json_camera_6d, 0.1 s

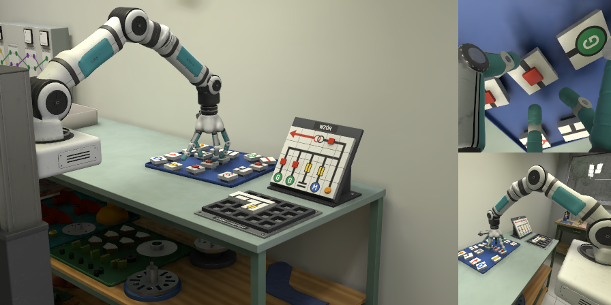R -67 9 2405, 1 96 27, 86 13 -50, 61, tips 0 -38 147, 110 -35 132, 23 31 147, -22 31 147, -110 -36 132. Base. Camera 1574, -1 -96 -27
{"arm": {"position": [-0.067, 0.009, 2.405], "rotation": [0.516, -0.240, 0.822, 0.857, 0.132, -0.499], "gripper": 0.061, "thumb": [0.000, -0.038, 0.147], "index": [0.110, -0.035, 0.132], "middle": [0.023, 0.031, 0.147], "ring": [-0.022, 0.031, 0.147], "little": [-0.110, -0.036, 0.132]}, "base": [0.000, 0.000, 0.000]}

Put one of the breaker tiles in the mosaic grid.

{"arm": {"position": [-0.066, 0.009, 2.404], "rotation": [0.516, -0.240, 0.822, 0.856, 0.131, -0.499], "gripper": 0.061, "thumb": [0.000, -0.038, 0.147], "index": [0.113, -0.036, 0.129], "middle": [0.023, 0.032, 0.147], "ring": [-0.022, 0.031, 0.147], "little": [-0.113, -0.037, 0.129]}, "base": [0.000, 0.000, 0.000]}
